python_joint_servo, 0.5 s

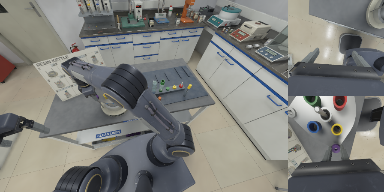R joints -59 56 -32 66 10 76 123, 462 125 168, 0 1 -100, -100 0 0, 26. L joints -22 -19 -20 106 -26 93 2, 271 341 286, 0 0 -100, 0 -100 0, 110. Torso joints 485. Base. Head -22 55. Camera 39 -25 658, 53 -22 -82, -37 -93 0
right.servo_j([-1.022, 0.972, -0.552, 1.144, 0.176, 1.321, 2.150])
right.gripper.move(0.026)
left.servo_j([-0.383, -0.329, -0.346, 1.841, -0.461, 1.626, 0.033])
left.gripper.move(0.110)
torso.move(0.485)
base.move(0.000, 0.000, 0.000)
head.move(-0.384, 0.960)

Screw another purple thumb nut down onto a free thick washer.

right.servo_j([-1.105, 1.031, -0.749, 1.139, 0.351, 1.353, 2.849])
right.gripper.move(0.000)
left.servo_j([-0.383, -0.329, -0.346, 1.844, -0.461, 1.624, 0.033])
